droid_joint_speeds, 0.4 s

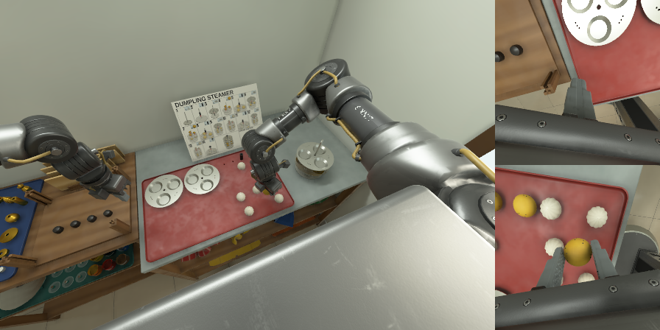R joints 85 22 -125 115 -69 -23 72, 409 -234 93, 7 -19 -98, -93 -36 0, 40. L joints 96 33 -117 99 -66 1 -55, 521 267 187, 0 0 -100, -50 -87 0, 0. Torso joints 860. Base. Head -22 54. Camera 117 -27 746, 54 -22 -81, -37 -93 0

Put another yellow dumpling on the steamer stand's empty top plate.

[0.00, 0.01, 0.00, 0.01, 0.00, 0.00, -0.01, 0.69, 0.00, 0.00, 0.00, 0.01, 0.00, 0.00, 0.01, 1.00, 0.000, 0.000, 0.000, 0.000, 0.00, 0.00]
